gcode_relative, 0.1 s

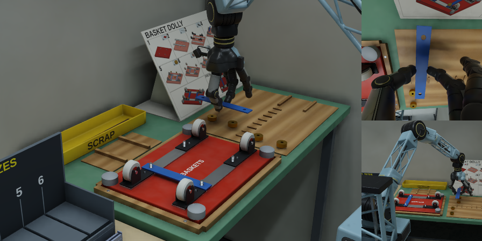R 787 -285 83, 0 -5 -100, 6 -100 5, 22, tips 0 -24 176, 30 96 175, 0 21 178, -30 99 175. Base. Camera -117 961 695, 60 -69 -40, -76 -66 1

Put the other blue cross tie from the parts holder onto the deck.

G91 G1 X-11.8 Y22.6 Z7.1 A-0.1 B0.1 C0.5 S7.3
M100 (ring) 0.0 -1.5 0.4
